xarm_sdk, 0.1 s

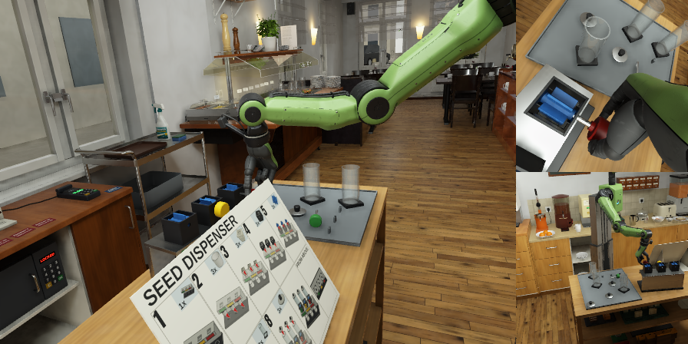R 618 -327 176, 34 29 -90, -62 -65 -44, 20, tips 15 22 124, 15 68 125, 7 45 63, -11 43 56. Base. Camera 768 552 519, -18 -94 -30, -97 21 -8
arm.set_servo_cartesian([617.8, -327.1, 175.9, -153.7, -2.3, -44.8])
arm.set_gripper_position(179)
arm.move_thumb(14.8, 21.7, 124.2)
arm.move_index(15.1, 68.4, 125.4)
arm.move_middle(6.6, 45.4, 62.6)
arm.move_ring(-10.7, 42.5, 56.2)
base.move(0.0, 0.0, 0.0)

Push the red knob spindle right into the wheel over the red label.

arm.set_servo_cartesian([622.0, -332.5, 175.8, -153.7, -2.3, -44.8])
arm.set_gripper_position(46)
arm.move_thumb(15.5, 33.7, 122.0)
arm.move_index(16.2, 56.5, 123.3)
arm.move_middle(6.6, 45.4, 62.5)
arm.move_ring(-10.7, 42.6, 56.1)
base.move(0.1, 0.0, 0.0)
